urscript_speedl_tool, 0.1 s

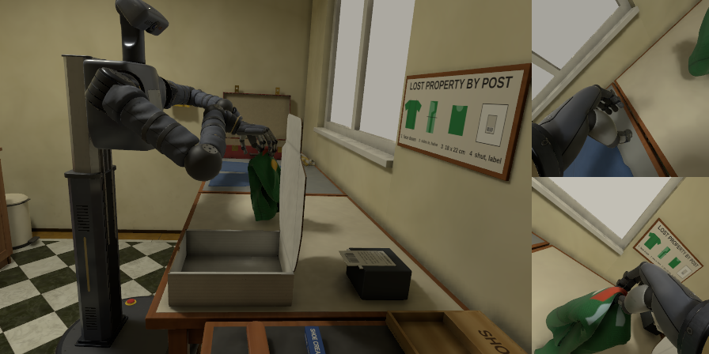R 17 197 1178, 47 88 3, 88 -47 6, 1, tips 17 43 123, 22 59 125, 4 58 125, -13 52 122, -28 55 109. L -46 240 1489, 14 99 -1, -99 14 8, 46, tips 15 -16 124, 21 -78 125, 4 -78 125, -12 -78 122, -28 -80 110. Base. Camera 442, 1 23 97, 100 -5 0

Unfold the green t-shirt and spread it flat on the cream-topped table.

speedl(in_tool([-0.051, 0.000, -0.083, 0.06, 0.00, 0.00]), a=5) # right
rq_move(254) # right
set_thumb([0.000, 0.000, 0.000]) # right
set_index([0.000, 0.000, 0.000]) # right
set_middle([0.000, 0.000, 0.000]) # right
set_ring([0.000, 0.000, 0.000]) # right
set_little([0.000, 0.000, 0.000]) # right
speedl(in_tool([0.000, 0.000, 0.000, 0.00, 0.00, 0.00]), a=5) # left
rq_move(133) # left
set_thumb([0.000, 0.000, 0.000]) # left
set_index([0.000, 0.000, 0.000]) # left
set_middle([0.000, 0.000, 0.000]) # left
set_ring([0.000, 0.000, 0.000]) # left
set_little([0.000, 0.000, 0.000]) # left
set_base([0.000, 0.000, 0.00])
